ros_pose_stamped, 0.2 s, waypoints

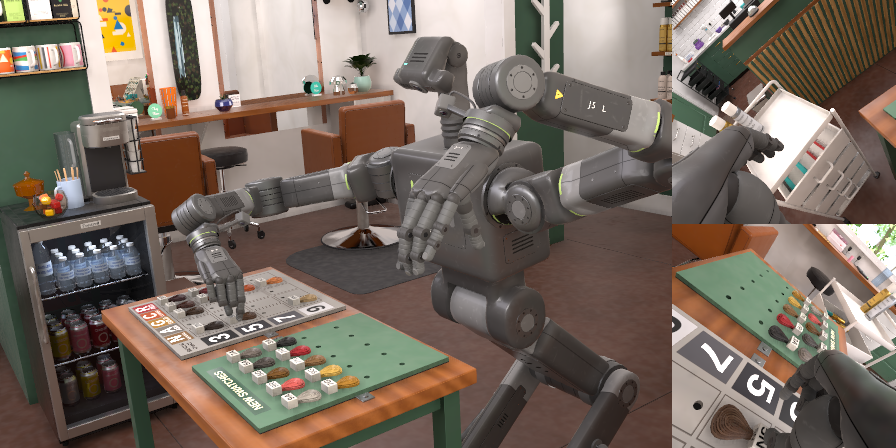R 475 -193 892, 0 8 -100, 1 100 8, 20, tips 15 22 124, 15 71 125, 6 44 74, -10 41 66, -21 39 60. L 439 433 1148, 0 0 -100, -100 0 0, 96, tips 15 12 123, 21 -106 124, 4 -106 125, -13 -107 122, -28 -104 102. Base. Camera 1007 1127 1430, -50 -83 -26, -84 53 -8
right_pose: {position: {x: 0.4751, y: -0.1928, z: 0.8920}, orientation: {x: 0.003, y: 0.999, z: 0.040, w: 0.002}}
right_gripper: {position: 0.0203}
right_thumb: {thumb_x: 0.0147, thumb_y: 0.0222, thumb_z: 0.1242}
right_index: {index_x: 0.0150, index_y: 0.0714, index_z: 0.1254}
right_middle: {middle_x: 0.0062, middle_y: 0.0435, middle_z: 0.0741}
right_ring: {ring_x: -0.0102, ring_y: 0.0406, ring_z: 0.0656}
right_little: {little_x: -0.0213, little_y: 0.0389, little_z: 0.0596}
left_pose: {position: {x: 0.4385, y: 0.4332, z: 1.1481}, orientation: {x: 0.707, y: -0.707, z: 0.001, w: 0.001}}
left_gripper: {position: 0.0960}
left_thumb: {thumb_x: 0.0150, thumb_y: 0.0120, thumb_z: 0.1231}
left_index: {index_x: 0.0211, index_y: -0.1056, index_z: 0.1242}
left_middle: {middle_x: 0.0040, middle_y: -0.1062, middle_z: 0.1253}
left_ring: {ring_x: -0.0126, ring_y: -0.1069, ring_z: 0.1215}
left_little: {little_x: -0.0282, little_y: -0.1044, little_z: 0.1022}
base: {forward: 0.0000, left: 0.0000, turn_left: 0.000}

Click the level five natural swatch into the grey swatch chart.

right_pose: {position: {x: 0.4762, y: -0.1853, z: 0.9077}, orientation: {x: 0.002, y: 0.999, z: 0.049, w: 0.000}}
right_gripper: {position: 0.0197}
right_thumb: {thumb_x: 0.0147, thumb_y: 0.0230, thumb_z: 0.1255}
right_index: {index_x: 0.0148, index_y: 0.0711, index_z: 0.1253}
right_middle: {middle_x: 0.0061, middle_y: 0.0437, middle_z: 0.0742}
right_ring: {ring_x: -0.0103, ring_y: 0.0403, ring_z: 0.0659}
right_little: {little_x: -0.0210, little_y: 0.0388, little_z: 0.0597}
left_pose: {position: {x: 0.4411, y: 0.4328, z: 1.1483}, orientation: {x: 0.707, y: -0.707, z: 0.001, w: 0.001}}
base: {forward: 0.0001, left: 0.0000, turn_left: 0.000}
